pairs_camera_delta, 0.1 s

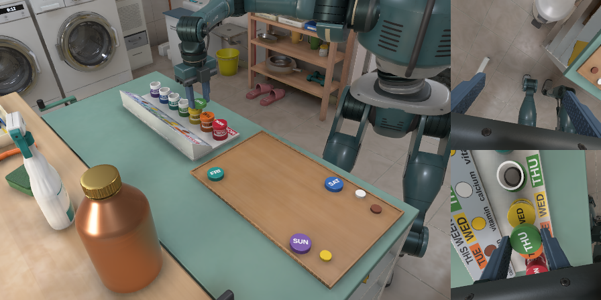R -76 -143 1003, 4 78 62, 77 -43 48, 42. L 533 10 531, 5 78 62, -89 -25 38, 110. Base. Camera 596, -5 -78 -62

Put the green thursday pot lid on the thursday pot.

R: position x=-38 y=-21 z=+38 rotation rx=+0.4 ry=+4.4 rz=+4.1 grip=-3 | L: position x=+0 y=+0 z=+0 | base forward=+0 left=+0 turn_left=+0.0
